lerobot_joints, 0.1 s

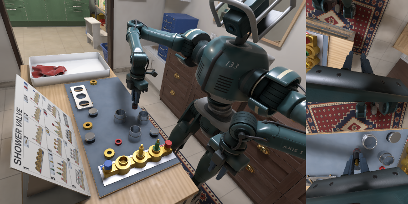R joints 96 56 -100 125 -90 84 -117, 364 -202 121, 0 0 -100, -11 99 0, 16. L joints 107 73 -107 133 93 -86 60, 324 271 144, 0 0 -100, 0 100 0, 24. Torso joints 422. Base. Camera 738 408 649, -50 -63 -59, -83 54 13
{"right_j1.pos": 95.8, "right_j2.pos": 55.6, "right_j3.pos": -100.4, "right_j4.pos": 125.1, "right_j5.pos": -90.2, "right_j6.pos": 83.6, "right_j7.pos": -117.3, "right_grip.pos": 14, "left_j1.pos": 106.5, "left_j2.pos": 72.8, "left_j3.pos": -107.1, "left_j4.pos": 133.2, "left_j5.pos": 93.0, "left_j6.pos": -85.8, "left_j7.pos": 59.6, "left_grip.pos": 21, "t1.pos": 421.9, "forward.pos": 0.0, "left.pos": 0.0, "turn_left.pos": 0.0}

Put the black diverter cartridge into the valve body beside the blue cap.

{"right_j1.pos": 96.9, "right_j2.pos": 47.3, "right_j3.pos": -98.9, "right_j4.pos": 118.7, "right_j5.pos": -87.4, "right_j6.pos": 84.5, "right_j7.pos": -115.6, "right_grip.pos": 8, "left_j1.pos": 106.6, "left_j2.pos": 72.8, "left_j3.pos": -107.1, "left_j4.pos": 133.2, "left_j5.pos": 93.0, "left_j6.pos": -85.8, "left_j7.pos": 59.5, "left_grip.pos": 21, "t1.pos": 421.8, "forward.pos": 0.0, "left.pos": 0.0, "turn_left.pos": 0.0}
